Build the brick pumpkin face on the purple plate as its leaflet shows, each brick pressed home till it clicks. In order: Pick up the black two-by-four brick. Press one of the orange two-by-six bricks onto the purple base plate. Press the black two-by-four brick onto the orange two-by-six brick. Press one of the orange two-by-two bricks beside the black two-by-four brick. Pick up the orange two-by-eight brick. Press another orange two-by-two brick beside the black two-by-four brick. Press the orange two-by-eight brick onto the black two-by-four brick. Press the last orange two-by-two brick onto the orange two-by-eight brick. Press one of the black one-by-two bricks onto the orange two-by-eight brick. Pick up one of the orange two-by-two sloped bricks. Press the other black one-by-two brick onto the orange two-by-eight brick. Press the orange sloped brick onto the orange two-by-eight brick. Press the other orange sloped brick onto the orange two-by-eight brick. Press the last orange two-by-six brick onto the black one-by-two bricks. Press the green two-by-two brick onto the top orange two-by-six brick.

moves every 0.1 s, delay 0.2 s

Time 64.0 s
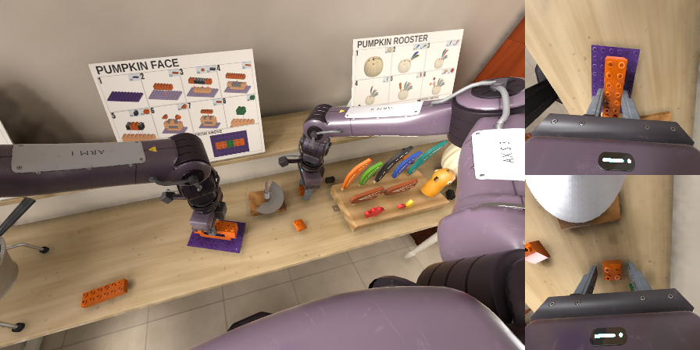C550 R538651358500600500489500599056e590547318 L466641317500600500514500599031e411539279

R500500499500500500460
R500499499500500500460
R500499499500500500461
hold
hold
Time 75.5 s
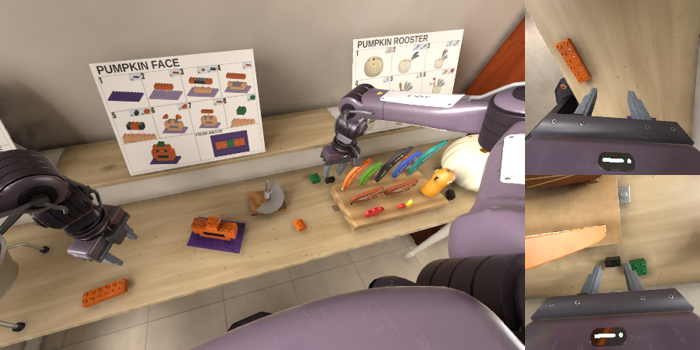C550 R564644372500600500402500478041e598545313 L414633298500600500514500599056e379534239

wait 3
R499500499
R498503500
R499508500
R500512499
R500513498
R500512499e496509504
R500507499e497508503
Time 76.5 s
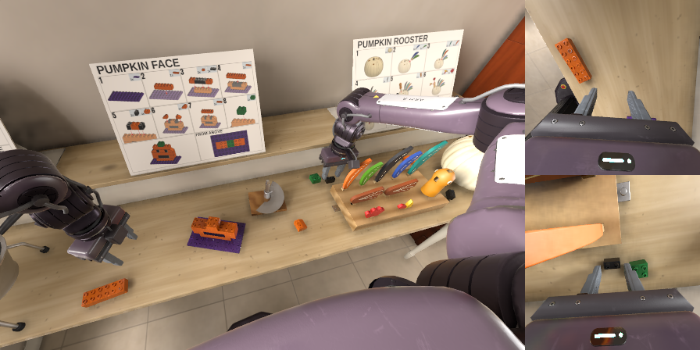C550 R563648372500600500402500478041e597547314 L414633298500600500514500599056e379534239

Re497505502
hold
R500499498500500500460
R500499498
hold
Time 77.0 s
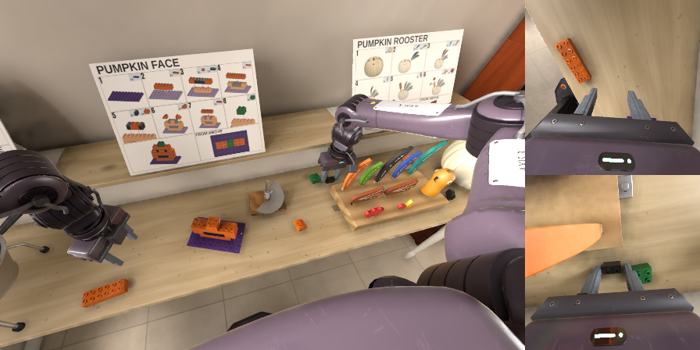C550 R563651372500600500402500478041e597549314 L414633298500600500514500599056e379534239

hold
hold
hold
R500498499
R500493499
R500485499500501500500
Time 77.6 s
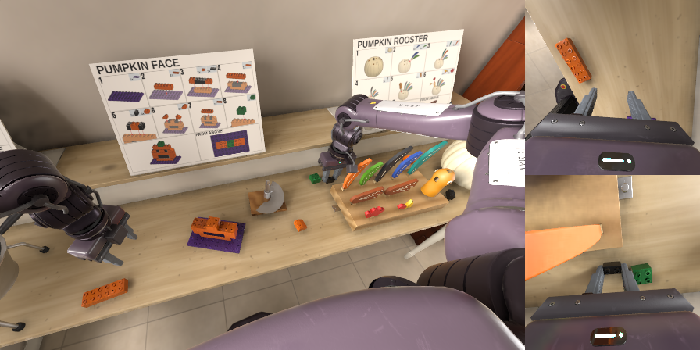C550 R563651372500600500402500478030e597549314 L414633298500600500514500599056e379534239

R500474499500506500500
R499465498500512500500
R495460496500515500500
R491458493500517500500
R483461488500518500500e497481499
